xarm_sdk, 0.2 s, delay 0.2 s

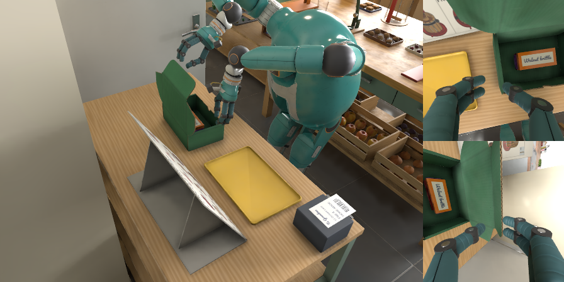R 552 -56 273, 80 1 -60, 60 0 80, 30, tips 0 -23 145, 12 24 147, -12 24 147. L 517 133 132, 25 -6 -97, -20 -98 1, 29, tips 0 24 146, 12 -22 146, -12 -22 147. Base. Camera 1040 992 888, -38 -66 -65, -87 48 2
right.set_servo_cartesian([551.9, -55.7, 272.6, 127.2, -0.3, 90.5])
right.set_gripper_position(200)
right.move_thumb(0.0, -22.7, 145.4)
right.move_index(11.5, 24.0, 146.8)
right.move_middle(-11.5, 24.1, 147.1)
left.set_servo_cartesian([517.0, 133.2, 131.7, 179.4, -14.7, -11.3])
left.set_gripper_position(195)
left.move_thumb(0.0, 23.9, 145.6)
left.move_index(11.5, -22.1, 146.2)
left.move_middle(-11.5, -22.4, 146.6)
base.move(0.0, 0.0, 0.0)

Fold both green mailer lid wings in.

right.set_servo_cartesian([545.6, -122.7, 275.1, 148.7, -10.7, 89.9])
right.set_gripper_position(205)
right.move_thumb(0.0, -23.6, 145.3)
right.move_index(11.5, 23.1, 146.8)
left.set_servo_cartesian([534.0, 162.8, 189.2, 179.7, -18.6, -36.1])
left.set_gripper_position(197)
left.move_thumb(0.0, 23.8, 145.6)
left.move_index(11.5, -22.5, 146.3)
left.move_middle(-11.5, -22.1, 146.3)
base.move(0.0, 0.1, 0.0)
